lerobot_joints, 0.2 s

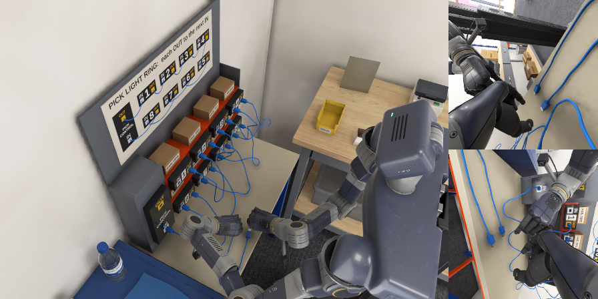R joints -39 10 -29 100 -52 -100 16, 372 -17 113, 27 -65 -71, 93 37 1, 21, tips 15 21 125, 15 72 125, 7 43 74, -10 40 66, -21 40 60. L joints 26 48 -64 59 96 -96 -156, 459 35 77, 16 -66 -73, 97 24 0, 22, tips 15 -21 125, 15 -72 125, 7 -44 74, -10 -40 66, -22 -39 60. Torso joints 653. Base. Camera 194 637 1280, 30 -58 -76, -89 -46 1
{"right_j1.pos": -38.9, "right_j2.pos": 10.1, "right_j3.pos": -28.6, "right_j4.pos": 99.7, "right_j5.pos": -52.2, "right_j6.pos": -100.0, "right_j7.pos": 15.9, "right_grip.pos": 22, "right_thumb_x.pos": 15.0, "right_thumb_y.pos": 21.3, "right_thumb_z.pos": 124.8, "right_index_x.pos": 15.2, "right_index_y.pos": 72.3, "right_index_z.pos": 125.5, "right_middle_x.pos": 6.7, "right_middle_y.pos": 43.1, "right_middle_z.pos": 73.7, "right_ring_x.pos": -9.9, "right_ring_y.pos": 40.4, "right_ring_z.pos": 66.0, "right_little_x.pos": -21.2, "right_little_y.pos": 39.6, "right_little_z.pos": 59.6, "left_j1.pos": 26.3, "left_j2.pos": 48.0, "left_j3.pos": -64.2, "left_j4.pos": 58.5, "left_j5.pos": 95.7, "left_j6.pos": -95.6, "left_j7.pos": -156.5, "left_grip.pos": 23, "left_thumb_x.pos": 14.9, "left_thumb_y.pos": -21.2, "left_thumb_z.pos": 124.7, "left_index_x.pos": 15.1, "left_index_y.pos": -72.2, "left_index_z.pos": 125.1, "left_middle_x.pos": 6.7, "left_middle_y.pos": -43.6, "left_middle_z.pos": 73.9, "left_ring_x.pos": -10.1, "left_ring_y.pos": -40.5, "left_ring_z.pos": 65.7, "left_little_x.pos": -21.7, "left_little_y.pos": -38.9, "left_little_z.pos": 59.5, "t1.pos": 653.4, "forward.pos": 0.0, "left.pos": 0.0, "turn_left.pos": 0.0}

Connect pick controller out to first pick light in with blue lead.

{"right_j1.pos": -39.4, "right_j2.pos": 10.5, "right_j3.pos": -28.7, "right_j4.pos": 99.1, "right_j5.pos": -52.3, "right_j6.pos": -101.6, "right_j7.pos": 17.1, "right_grip.pos": 23, "right_thumb_x.pos": 14.8, "right_thumb_y.pos": 21.4, "right_thumb_z.pos": 124.8, "right_index_x.pos": 15.2, "right_index_y.pos": 71.4, "right_index_z.pos": 125.6, "right_middle_x.pos": 6.6, "right_middle_y.pos": 43.8, "right_middle_z.pos": 73.4, "right_ring_x.pos": -10.0, "right_ring_y.pos": 40.4, "right_ring_z.pos": 65.4, "right_little_x.pos": -20.9, "right_little_y.pos": 39.7, "right_little_z.pos": 58.9, "left_j1.pos": 24.3, "left_j2.pos": 46.2, "left_j3.pos": -65.7, "left_j4.pos": 53.5, "left_j5.pos": 96.0, "left_j6.pos": -93.1, "left_j7.pos": -163.8, "left_grip.pos": 23, "left_thumb_x.pos": 14.8, "left_thumb_y.pos": -21.4, "left_thumb_z.pos": 124.7, "left_index_x.pos": 14.4, "left_index_y.pos": -71.5, "left_index_z.pos": 125.9, "left_middle_x.pos": 6.6, "left_middle_y.pos": -43.6, "left_middle_z.pos": 74.0, "left_ring_x.pos": -10.1, "left_ring_y.pos": -40.4, "left_ring_z.pos": 65.3, "left_little_x.pos": -21.7, "left_little_y.pos": -39.4, "left_little_z.pos": 59.5, "t1.pos": 654.1, "forward.pos": 0.2, "left.pos": 0.0, "turn_left.pos": 0.0}
